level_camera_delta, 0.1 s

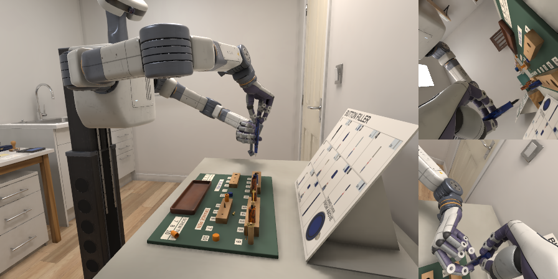R 165 93 838, 0 100 1, 85 0 53, 3, tips 15 37 124, 23 53 125, 7 57 125, -10 43 56, -22 42 51. L 162 160 840, 35 -3 -94, 93 9 34, 9, tips 15 -36 125, 24 -59 125, 6 -60 125, -10 -40 61, -21 -39 55. Base. Camera 1121, -1 18 98, 100 3 0

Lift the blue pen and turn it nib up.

R500500500500500500497t501507498i499497499m500495497r500499501l500500500 L500500500500500500491t503476490i498512495m500509496r500500498l500500498 B500500500
